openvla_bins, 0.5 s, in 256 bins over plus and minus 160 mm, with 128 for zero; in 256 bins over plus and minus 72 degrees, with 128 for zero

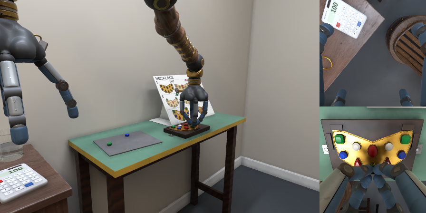R 164 74 995, 0 98 20, 100 0 -2, 10, tips 0 -14 179, 15 0 179, 0 15 179, -16 0 179. L -281 25 392, 0 98 19, 78 -13 62, 195, tips 0 110 179, 110 0 179, 0 -110 179, -110 0 179. Camera 323, 0 -98 -20

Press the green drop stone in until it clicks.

128 131 129 128 128 128 0 128 134 127 121 128 126 128 122 126 135 128 126 128 128 128 128 128 128 255 128 128 128 128 128 128 128 128 128 128 128 128
